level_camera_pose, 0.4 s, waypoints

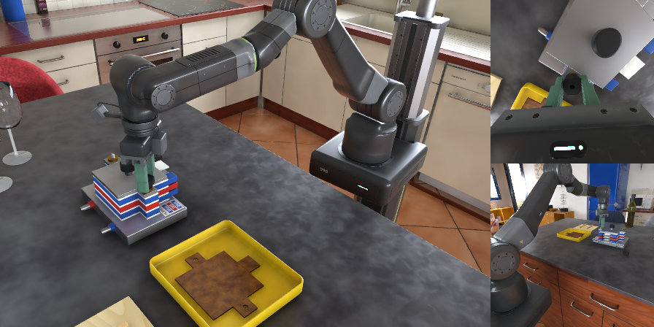R -187 513 734, 0 100 0, 15 0 99, 28. Base. Camera 628, 2 53 85, 100 -4 0
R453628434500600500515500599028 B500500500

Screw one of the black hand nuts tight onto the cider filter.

R453628434500600500535500594000
